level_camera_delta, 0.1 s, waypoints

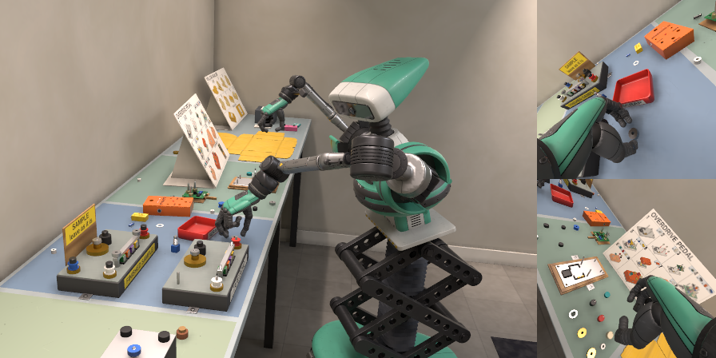R 35 501 2008, 0 100 0, -93 0 -35, 16, tips 17 25 107, 17 68 108, 6 43 74, -10 40 66, -22 39 60. L -66 635 1372, -1 100 1, 99 0 12, 32, tips 15 -24 124, 23 -70 125, 6 -71 125, -10 -40 66, -22 -39 60. Base. Camera 663, 2 33 95, 100 -5 0

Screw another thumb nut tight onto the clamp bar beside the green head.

R500500500500500500501t500499501i500500500m500500499r500501498l500501500 L500514500499501500501t500500500i500500500m500500500r500500500l500500500 B501500500
